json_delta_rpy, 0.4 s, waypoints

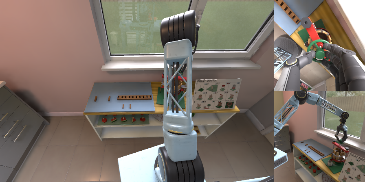R 694 -401 333, 0 0 -100, 53 -85 0, 26, tips 0 -24 176, 30 19 177, 0 26 179, -30 19 177. Camera 16 181 919, 66 -19 -72, -28 -96 0

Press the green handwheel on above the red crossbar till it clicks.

{"arm": {"position": {"x": 0.3, "y": 0.1, "z": -17.0}, "rotation": {"roll": -0.2, "pitch": -0.1, "yaw": -0.6}, "grip": 0.07, "thumb": {"thumb_x": 0.0, "thumb_y": 10.2, "thumb_z": -3.6}, "index": {"index_x": 0.0, "index_y": -2.4, "index_z": -0.5}, "middle": {"middle_x": 0.0, "middle_y": -7.1, "middle_z": -1.6}, "ring": {"ring_x": 0.0, "ring_y": -1.3, "ring_z": 0.0}}}
